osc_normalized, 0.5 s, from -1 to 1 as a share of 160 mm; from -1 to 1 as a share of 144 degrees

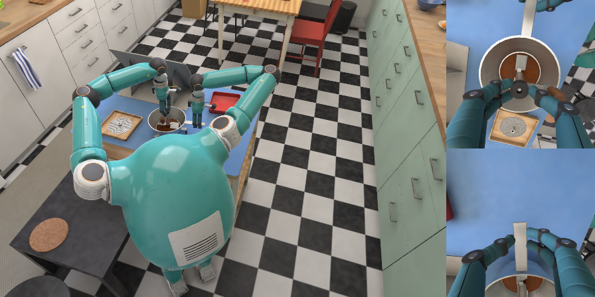R 331 -251 86, 1 1 -100, -82 58 0, 16, tips 0 -17 144, 12 16 146, -12 16 146. L 421 -124 144, 0 -1 -100, -86 51 0, 23, tips 0 20 146, 12 -20 147, -12 -20 147. Base. Camera -565 132 1031, 56 -33 -76, -47 -88 3

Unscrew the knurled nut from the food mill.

[0.000, 0.000, 0.000, 0.000, 0.000, 0.000, 0.98, 0.000, 0.000, 0.000, 0.000, 0.000, 0.000, 0.000, 0.000, 0.000, -0.002, -0.007, -0.003, 0.002, 0.003, 0.161, 0.93, 0.000, -0.141, -0.066, 0.000, 0.124, -0.047, 0.000, 0.117, -0.049, 0.000, 0.000, 0.000]
